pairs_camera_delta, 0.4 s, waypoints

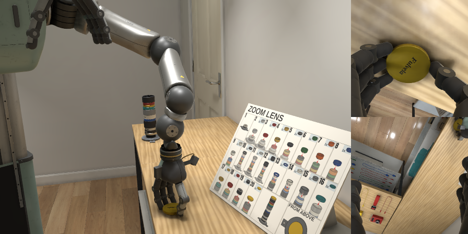R -214 -158 736, 4 97 24, 77 -19 61, 126, tips 0 -75 145, 23 74 147, 0 74 147, -23 74 147. L -7 253 1036, 3 96 26, 57 20 -80, 54, tips 0 35 144, 23 -30 146, 0 -37 147, -23 -30 146. Base. Camera 1363, -5 -97 -24

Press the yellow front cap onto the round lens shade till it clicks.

R: position x=+1 y=+0 z=-1 rotation rx=+0.0 ry=+0.0 rz=+0.1 | L: position x=-4 y=-32 z=+3 rotation rx=-0.5 ry=+0.1 rz=-0.2 grip=-15 thumb thumb_x=+0 thumb_y=-11 thumb_z=-1 index index_x=+0 index_y=+4 index_z=+0 middle middle_x=+0 middle_y=+12 middle_z=-1 ring ring_x=+0 ring_y=+3 ring_z=+0 | base forward=+0 left=+0 turn_left=+0.0
